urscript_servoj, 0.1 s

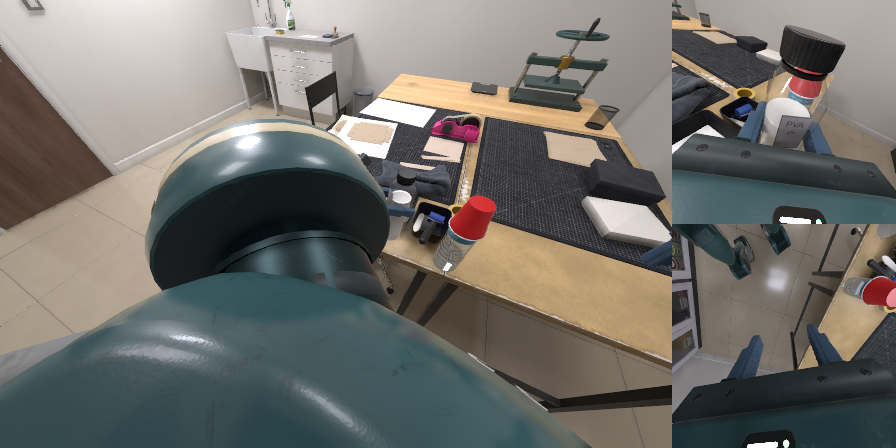R joints 151 -1 -121 91 -25 74 79, 348 54 1144, 1 0 -100, 26 96 0, 62. L joints -40 20 47 128 98 -46 123, 341 400 934, 93 -30 -22, -31 -95 -1, 46. Torso joints 377. Camera 54 75 1303, 21 64 -74, 95 -32 0
servoj([2.6402, -0.0243, -2.1047, 1.5886, -0.4442, 1.2877, 1.3799]) # right
rq_move(111) # right
servoj([-0.7002, 0.3444, 0.8143, 2.2255, 1.7159, -0.8060, 2.1496]) # left
rq_move(148) # left
set_torso([0.377])

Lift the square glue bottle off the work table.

servoj([2.6325, -0.1019, -2.1114, 1.5581, -0.4140, 1.2500, 1.5333]) # right
servoj([-0.7008, 0.3594, 0.7352, 2.2788, 1.7387, -0.8591, 2.1098]) # left
rq_move(171) # left
